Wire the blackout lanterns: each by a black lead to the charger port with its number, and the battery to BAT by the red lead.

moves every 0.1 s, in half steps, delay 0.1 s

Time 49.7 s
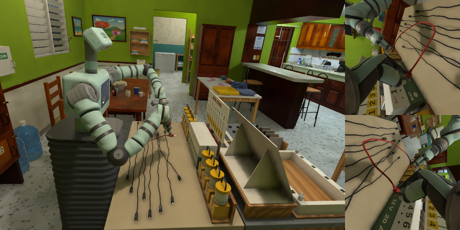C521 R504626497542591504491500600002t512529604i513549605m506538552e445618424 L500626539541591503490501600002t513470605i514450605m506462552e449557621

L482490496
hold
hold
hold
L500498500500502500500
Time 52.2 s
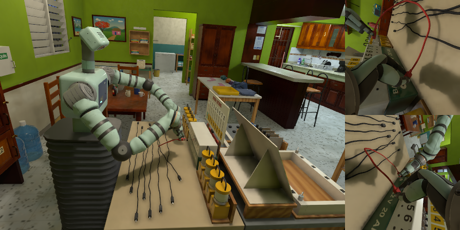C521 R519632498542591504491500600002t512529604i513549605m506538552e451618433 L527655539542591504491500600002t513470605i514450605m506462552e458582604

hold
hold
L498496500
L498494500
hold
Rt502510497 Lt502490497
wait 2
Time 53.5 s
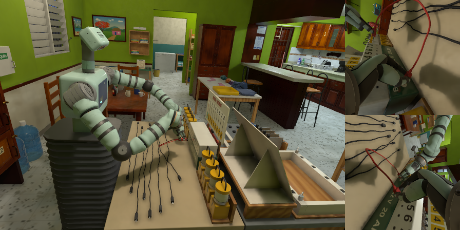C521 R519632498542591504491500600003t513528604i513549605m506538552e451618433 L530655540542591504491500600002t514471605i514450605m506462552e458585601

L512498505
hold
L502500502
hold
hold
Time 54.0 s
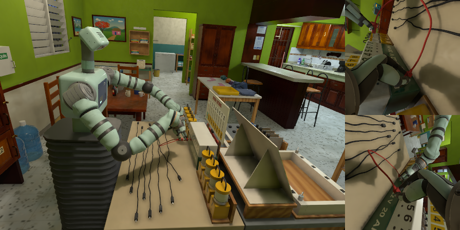C521 R519632498542591504491500600003t513528604i513549605m506538552e451618433 L531655540542591504491500600002t514471605i514450605m506462552e458586600

hold
L504496500t501483494i502515494m500500501
L506496501t501477490i503522490
L510498503t501476489i503522489
L514500505i503523489
L516500505
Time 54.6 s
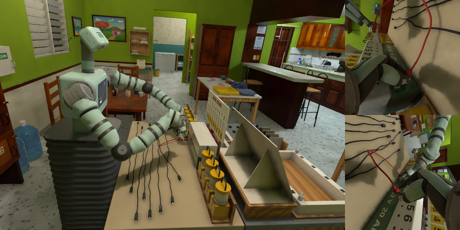C521 R518632498542590504491500600003t513528604i513549605m506538552e451618433 L532655540542591504491500600001t516469604i515450605m506462553e458587599

L518500506
hold
L510500505
hold
hold
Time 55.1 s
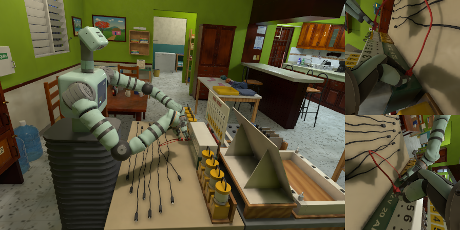C521 R518632498542590504491500600003t513528604i513549605m506538552e451618433 L534655540542591503491500600000t517469604i515450605m506462553e459588597

Lt498478490
L502500500
L492498497
L490498495
L492496495
hold
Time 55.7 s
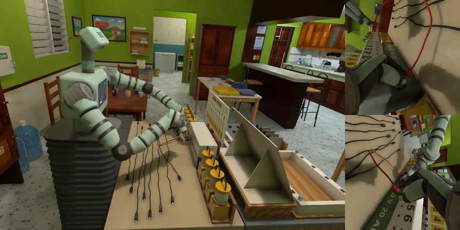C521 R519632498542591504491500600003t513528604i513549605m506538552e451618433 L533655540542591504491500600001t514470604i514450605m506462553e458587599

L494496497
hold
Lt500481493i502519492
Rt500510497i502490497 L496496498t500493498i501508498
L498496498t500501500i498500500
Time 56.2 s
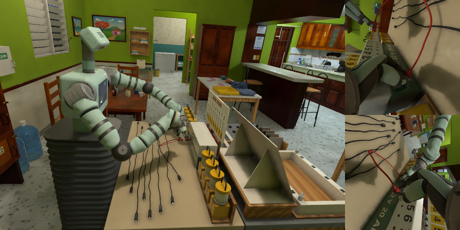C521 R519632498542591504491500600003t513528604i513549605m506538552e451618433 L533655540542591504491500600001t514470604i520451605m506462553e458587599

Li493498500
Lt500501499i497498499
Lt500502499i499498499
L496494500t500506500i500495500m500500501
L488484499t499507500i499494500m500501504
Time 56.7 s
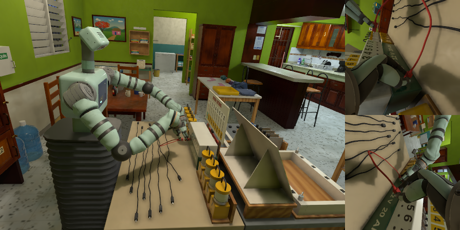C521 R519632498542591504491500600003t512529604i514549606m506538552e451618433 L533655540542591504491500600006t514473604i514448605m506462553e458587599

L480470500500496500500t499505500i499497500m500500505e504462518
L463456509502488498500t499502500i499499500m500500505e505424533
L446444521502478500500m500500505e501394538
L435450531500470502500m500501503e486416547
L432462538500466502500m500501503
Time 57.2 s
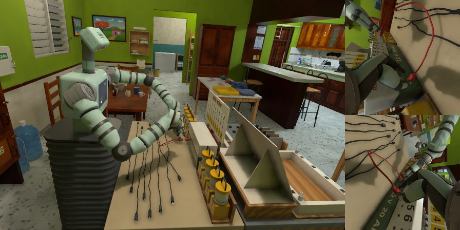C521 R519632498542591504491500600003t512529604i514549606m506538552e451618433 L524645543542590510479499598013t513479604i513443605m506463560e458567609

L438470543498462502500t500499500
R497492512 L439474555498454500500t500497500i500503500
R496488524 L436482567500446500500t500500501i499500500
R492480545 L435486575500442500500t500496499i500504499
R488474571 L435492577500442500500t501487496i502513496m500500498
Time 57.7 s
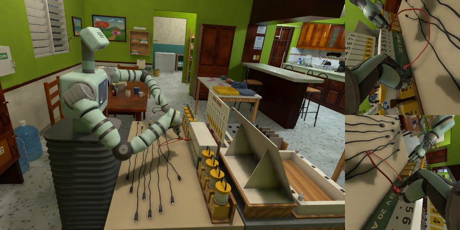C521 R518631501542591504491500600003t512529604i514549606m506538552e453617436 L507639558534591525440500580011t513477605i513445605m506464562e443572628

R488474591 L433498579502442500500t500499500i500501500m499500501
R491480604e526488576 L433502579502442500500
R499492608t502510497e521488586 L433504579502442500500i499493502
R509504607e521480582 L431506578502442500500
R521518584e525468556 L429508576502442500500
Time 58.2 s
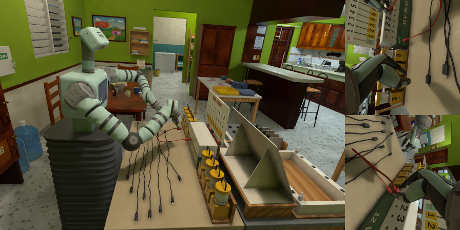C521 R517627528542591504491500600003t512529604i514549606m506538552e460613456 L488639580516591538407501538008t513475604i513446605m505464563e430574637

R534532553e527462532 L427510574502442500500
R536534525e518472522 L427516574504440502500
R529528509e511482513 L427524574504440502500
R518520502e510486505 L436532567502448500500
R510512497e508488501 L449542556502460500500
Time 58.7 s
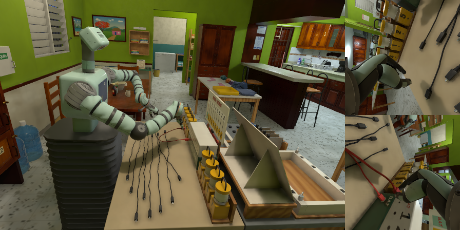C521 R526636540542591504491500600003t513528604i514549606m506538552e464606461 L468645601494591541401500485009t513476605i513446605m505463563e419575643

R506504497e504492500 L467540537502472502500
L482528519502486502500
L493516507
L498504500502498500500
hold
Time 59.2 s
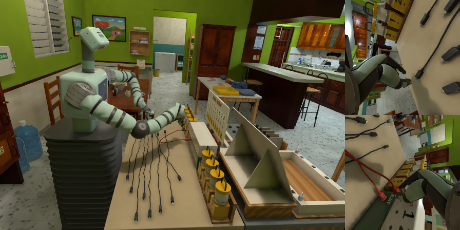C521 R527637540542591504491500600003t513528604i514549606m506538552e465605461 L462653608486591540405500468009t513476605i513446605m505463563e417579643

R496496498 L498496498
hold
hold
hold
L500496496
Rt503510497
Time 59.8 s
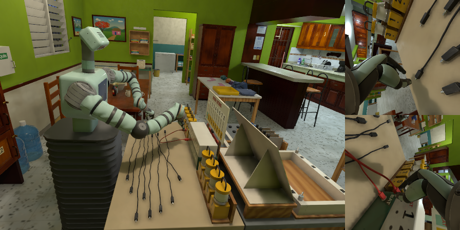C521 R527637540542591504491500600003t513528604i514549606m506538552e465605461 L462653608486591540405500468009t513476605i513446605m505463563e417579643

hold
hold
hold
R504498498
R510498499
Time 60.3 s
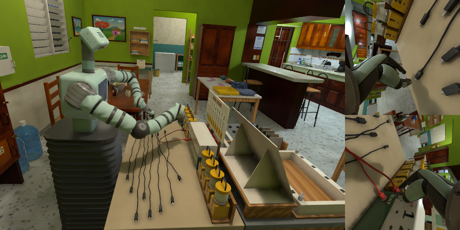C521 R527637540542591504491500600003t514528604i514549606m506538552e465604461 L463653608486591540405500468009t513476605i513446605m505463563e417579643

R514498499
R514498499
R514496497
R512498495
R508500495
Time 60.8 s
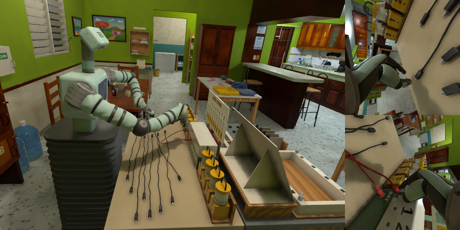C521 R531637540542591504491500600003t515528604i514549606m506538552e466602464 L462653608486591540405500468009t513476605i513446605m505463563e417579643

hold
Rt499510497 L500498498
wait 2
Rt499516494i502484493m500500501
R506500497t500522491i503477489
R512500495t500523490i504477488
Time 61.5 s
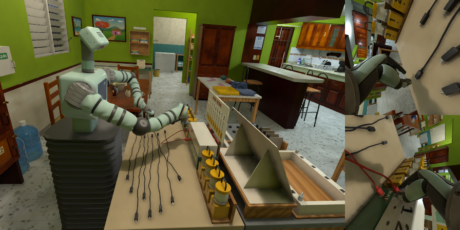C521 R532638540542591504491500600002t515529604i514549605m506538553e466602464 L462653608486591540405500468009t513476605i513446605m505463563e418579643

R517500493i504477489
R518502496
R518502496
R515502493
hold
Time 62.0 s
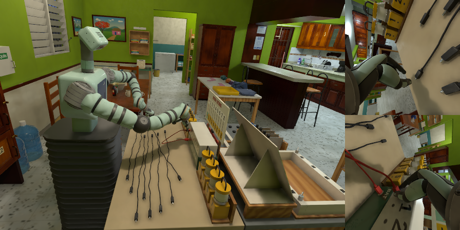C521 R534637540542591504490500600001t517530604i514549605m506538553e467600467 L462653608486591540405500468009t513476605i513446605m505463563e418579643

hold
R498500496
R488498497t497521491i504476488m500500499
R490500497
hold
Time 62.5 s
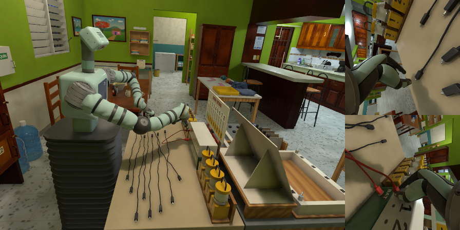C521 R533638540542591504491500600001t514530604i513549605m506538553e467601465 L463653608486591540405500468009t513476605i513446605m505463563e418579643

hold
hold
hold
R496498500t500512496i502486495
R498498500t500501500i500499500
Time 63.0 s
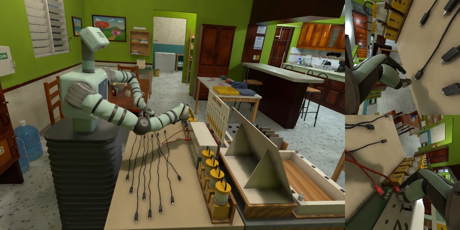C521 R533638540542590504491500600001t513530604i513549605m506538552e466601465 L463653608486591540405500468009t513476605i513446605m505463563e417579643

Rt500499500i500501500
R498496498t500499500i500502500
Rt500499499
R496494498t500498500i500502500
R488484497500502500500t500494500i500505500m500500502
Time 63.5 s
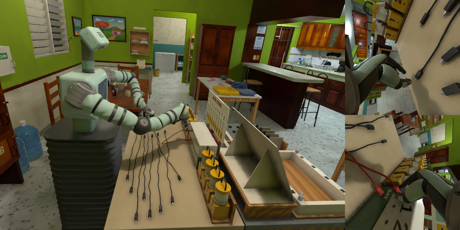C521 R532637540542591504491500600006t513527604i513552606m506538552e466601465 L463653608486591540405500468009t513476605i513446605m505463563e417579643

R479472490500504500500t499494500m500499506
R462458473500512500500t499496500m500499504
R448448449500524500500m500499506
R449454421500536500500m499500505
R457468398500546500500t500502500i500498499m499500505
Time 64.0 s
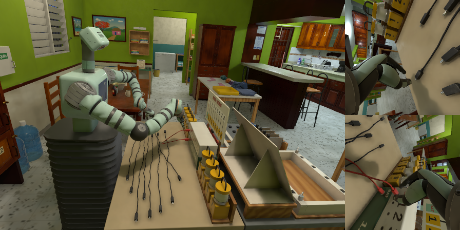C521 R523627529543590496509500600012t513522604i513557606m506537559e465605450 L463653608486591540405500468009t513476605i513446605m505463563e417579643

R472482385500552502500t500505499i500493498
R484494378500552502500t500501501i500498500e466524425
R493506377500552502500t500505499i500494499e460524432
R496514377500554502500t501513497i502487496m500500498e457520438
R498522379498554500500t500499500i500502500m500500501
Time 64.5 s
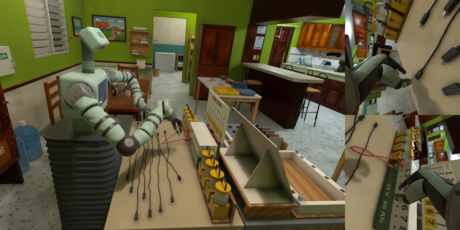C521 R518627497536591478555499584003t513528603i514549604m505537562e454611429 L463653608486591540405500468009t513476605i513446605m505463563e417579643

R498532379498554500500t500496501m500500501
R500540382498552500500
R502546386498550500500i499504501
R501556392500548500500
R499564400500546500500
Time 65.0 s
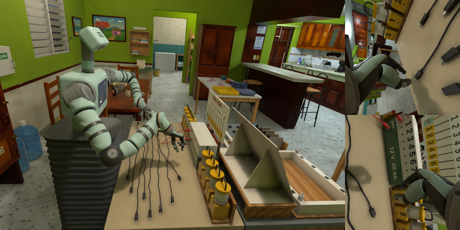C521 R518639465521591464587499550009t513524604i513554605m505537563e441617416 L463653608486591540405500468009t513476605i513446605m505463563e417579643

R499564422498536500500
R499558444498524500500
R499544466498514500500
R500526482498508500500
R499512494
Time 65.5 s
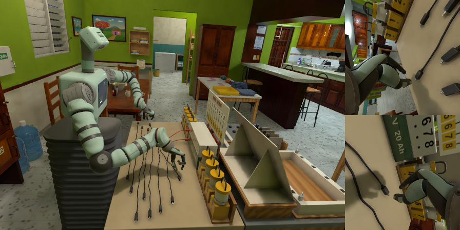C521 R518653452513591460595500530009t513524604i513554605m505537563e434620415 L463653608486591540405500468009t513476605i513446605m505463563e417579643

R498502500500500500500
hold
hold
R500508500 L500510498
R500522500 L500522498500498500500
R500528500500498500500 L500528498500496500500e513518491
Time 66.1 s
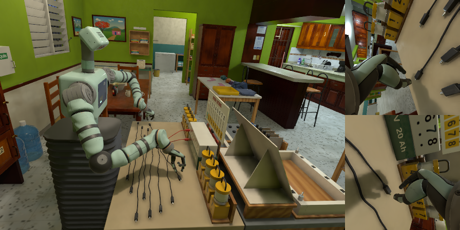C521 R518656452513591460595500530009t513524604i513554605m505537563e434621415 L463656607486591540406500467009t513476605i513446605m505463563e418581642

R500528500 L500530498
R500526500 L500526498
R498520500t500503500i500497500 L498520498t500497500i500502500
R498514500t500505500i500495500 L498512500t500494500i500504500
R498506500 L498506500i500504500
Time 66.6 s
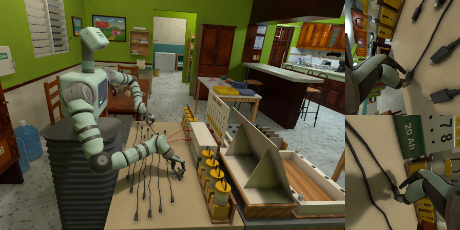C521 R518663452513591460595500531008t513525604i513553605m505537563e433623416 L463663607485590540406500466007t513475605i513447605m505463563e420585641

R498502500t500505500i501495500 Lt500495500i500505500
Rt500501500i500499500 Lt500499500i500501500
Rt501504498i501495498m500500499 Lt501495498i501505498m500500499
Rt501508497i501491496m500500497 Lt501491497i502509497m501500497
Rt501510497i502490496 Lt501490496i502510496
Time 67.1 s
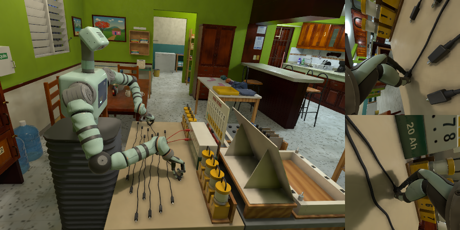C521 R519664452513591460595500531003t513528604i513550605m505537562e433623416 L463663607485591540406500466002t513471605i513449605m505463562e420586641

Rm500500497 Lt501490497m500500497
Rm500500497 Lm500500497
Li501509497
R498494500m500500497 Lm500500497
R492484499 L500484498
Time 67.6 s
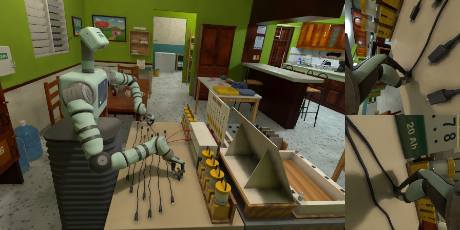C521 R518664452513591460595500531002t513528604i514549605m505537558e433623416 L463664607485591540406500466002t513471604i514450605m505463558e420586641

R482470498 L502468496500502498500
R454456494500498500500t501509497m500500498 L509446491500510498500m500500498
R426450492500494500500e457494460 L517430483500520500500
R410450492500492500500e448490453 L528424474500532500500
R408452494500490500500m500500498 L539426467500540500500m500500498
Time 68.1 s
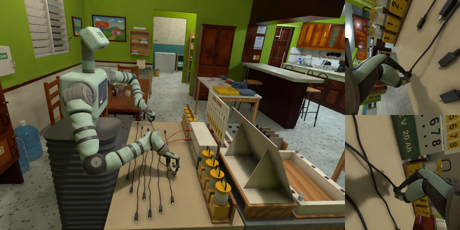C521 R507654451515591460594499534002t513528604i514549605m505537555e424621408 L467651605491591541403500477002t513471604i514450605m505463555e419577643

R428450496500490500500 L543438462500544500500
R456450500500488502500 L544452460500546500500
R479452508500484502500 L544464458500546500500
R497452514498482502500 L544474458500546500500m500499499e514480495
R511454517500480500500 L540484457500546500500e517484493
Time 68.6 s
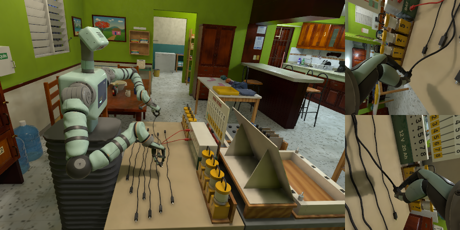C521 R493641452520591463589499546002t513528604i514549605m505537553e420617401 L479638594508590542402500519002t513471604i514450605m505463553e422569642

R520456522500476500500 L540490457498546500500
R527460530500472500500 L540494457498548500500
R533464535500468500500 L540496457498548500500
R537470541500464500500 L540500459498546500500
R540472548502462500500 L538504459498546500500
